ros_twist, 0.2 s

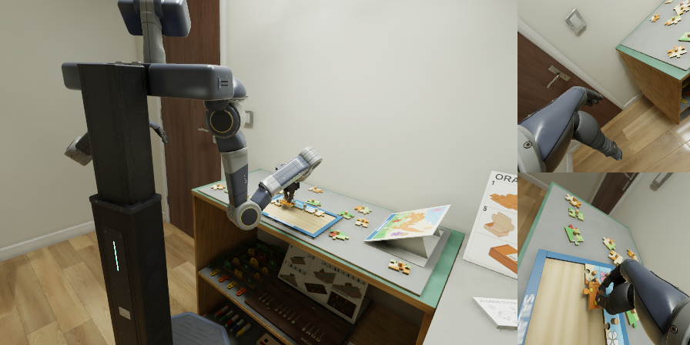R 382 -324 56, 2 1 -100, 72 69 2, 0, tips 15 35 124, 17 56 125, 7 45 63, -10 42 56, -22 42 51. L 401 409 193, 3 -2 -100, -91 42 -4, 96, tips 15 12 123, 21 -106 124, 4 -106 125, -13 -107 122, -28 -104 102. Base. Camera -618 -635 518, 86 39 -32, 42 -91 4

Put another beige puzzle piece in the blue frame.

right_twist: {linear: {x: -0.003, y: -0.004, z: -0.029}, angular: {x: 0.00, y: 0.00, z: 0.00}}
right_gripper: {position: 0.000}
right_thumb: {thumb_x: 0.006, thumb_y: 0.007, thumb_z: 0.001}
right_index: {index_x: 0.000, index_y: 0.000, index_z: 0.000}
right_middle: {middle_x: 0.000, middle_y: 0.000, middle_z: 0.000}
right_ring: {ring_x: 0.000, ring_y: 0.000, ring_z: 0.000}
right_little: {little_x: 0.000, little_y: 0.000, little_z: 0.000}
left_twist: {linear: {x: 0.001, y: 0.002, z: -0.001}, angular: {x: 0.00, y: 0.00, z: 0.00}}
left_gripper: {position: 0.096}
left_thumb: {thumb_x: 0.000, thumb_y: 0.000, thumb_z: 0.000}
left_index: {index_x: 0.000, index_y: 0.000, index_z: 0.000}
left_middle: {middle_x: 0.000, middle_y: 0.000, middle_z: 0.000}
left_ring: {ring_x: 0.000, ring_y: 0.000, ring_z: 0.000}
left_little: {little_x: 0.000, little_y: 0.000, little_z: 0.000}
cmd_vel: {linear: {x: 0.000, y: 0.000}, angular: {z: 0.00}}
